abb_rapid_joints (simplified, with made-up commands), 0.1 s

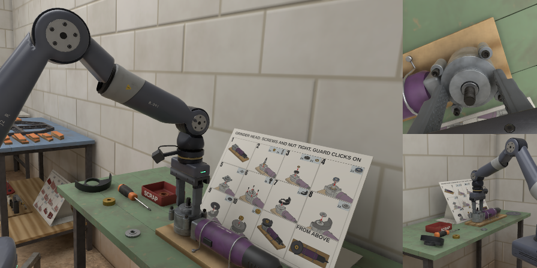R joints -11 43 71 0 66 -8, 571 100 88, 0 -1 -100, -32 95 -1, 60. Torso joints 453. Camera 348 -617 411, 32 93 -17, 95 -32 6
MoveAbsJ [-11.1,42.6,71.4,-0.3,65.8,-7.7], v10, fine, tool0;
g_MoveTo 59.6;
Set_torso [453.3];

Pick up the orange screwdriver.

MoveAbsJ [-11.0,41.4,70.5,-0.1,67.7,-8.1], v50, fine, tool0;
